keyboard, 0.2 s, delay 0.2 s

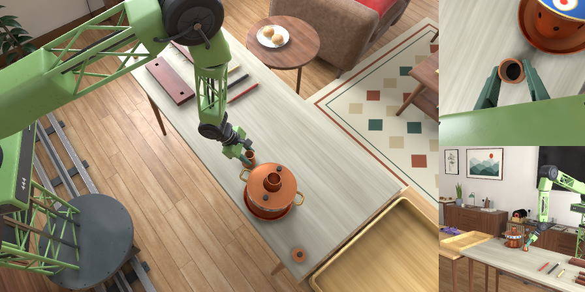R 85 1065 519, 57 81 -16, -28 0 -96, 42. Camera 1109, -3 88 47, 100 3 0

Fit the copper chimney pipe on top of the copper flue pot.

> r1 x9
